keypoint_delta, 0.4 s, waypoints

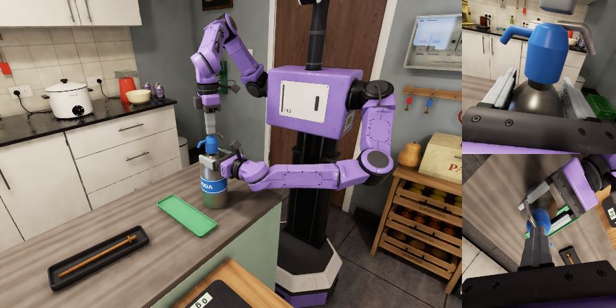R -76 291 765, 0 100 0, 35 0 -94, 0. L -84 390 772, -74 -2 67, 67 0 74, 67. Base. Camera 588, -1 45 89, 100 3 0

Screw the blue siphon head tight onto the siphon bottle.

R495500460500500500500500500 L500506500493504493505505505 B500500500
